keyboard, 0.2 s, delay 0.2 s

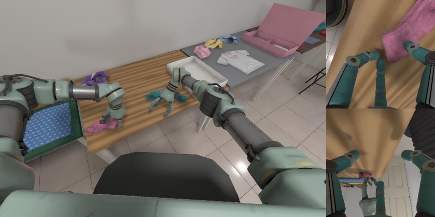R -30 588 453, -48 82 -32, 13 -29 -95, 89, tips 0 -53 147, 46 26 146, -46 26 147. L -259 599 374, -22 98 0, -98 -22 -3, 37, tips 0 56 147, 10 -6 147, -10 -6 147. Base. Head 3 52. Camera 1424, 0 79 62, 100 0 0

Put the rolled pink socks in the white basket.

L> f7 x1
